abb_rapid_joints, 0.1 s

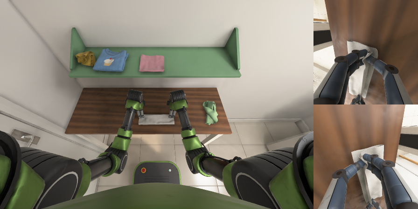R joints -14 8 99 -3 -86 -162, 488 -106 827, -34 7 -94, -94 4 34, 0, tips 0 -8 145, 12 2 147, -12 2 147. L joints -13 8 99 -3 -86 -163, 488 113 826, -34 -7 -94, 94 4 -34, 0, tips 0 7 146, 12 -4 146, -12 -3 146. Torso joints 625. Base. Camera 102 0 1616, 52 0 -85, 0 -100 0
T_ROB_R: MoveAbsJ [-13.7,7.8,98.7,-3.1,-86.5,-162.5], vmax, fine, tool0;
T_ROB_R: g_MoveTo 0.0;
T_ROB_R: Set_thumb [0.0,-7.5,145.4];
T_ROB_R: Set_index [11.5,1.8,146.7];
T_ROB_R: Set_middle [-11.5,2.2,147.0];
T_ROB_L: MoveAbsJ [-12.8,7.6,98.6,-2.7,-86.2,-163.4], vmax, fine, tool0;
T_ROB_L: g_MoveTo 0.0;
T_ROB_L: Set_thumb [0.0,6.6,145.8];
T_ROB_L: Set_index [11.5,-3.9,146.0];
T_ROB_L: Set_middle [-11.5,-3.4,146.3];
Set_torso [625.5];
Set_base [0.0,0.0,0.0];

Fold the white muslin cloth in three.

T_ROB_R: MoveAbsJ [-13.7,8.0,98.8,-3.1,-86.9,-162.5], vmax, fine, tool0;
T_ROB_R: g_MoveTo 23.7;
T_ROB_R: Set_thumb [0.0,-24.5,145.3];
T_ROB_R: Set_index [11.5,24.0,147.1];
T_ROB_R: Set_middle [-11.5,24.4,147.3];
T_ROB_L: MoveAbsJ [-12.8,7.8,98.7,-2.7,-86.5,-163.4], vmax, fine, tool0;
T_ROB_L: g_MoveTo 22.7;
T_ROB_L: Set_thumb [0.0,23.1,145.2];
T_ROB_L: Set_index [11.5,-22.6,146.2];
T_ROB_L: Set_middle [-11.5,-21.5,146.7];
Set_base [0.0,0.2,0.0];
